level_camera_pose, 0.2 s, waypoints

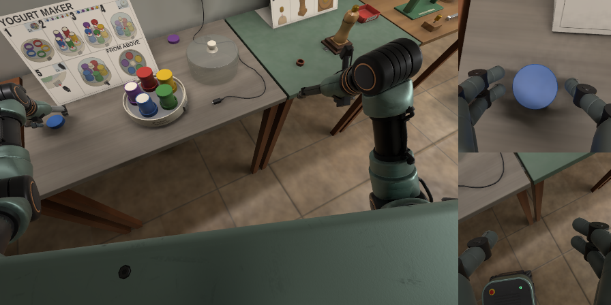R 255 430 407, -1 84 54, 100 0 1, 86, tips 0 -52 146, 12 51 147, -12 51 147. L -656 608 464, -31 86 39, 86 8 50, 69, tips 0 44 146, 12 -42 147, -12 -42 147. Base. Camera 638, 0 89 47, 100 0 0
R564608352499584554600500501086t500500500i500500500m500500500 L336652366469586539586508550069t500500500i500500500m500500500 B500500500

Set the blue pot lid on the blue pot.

L336654366468586540586508550055t500495500i500512500m500512500
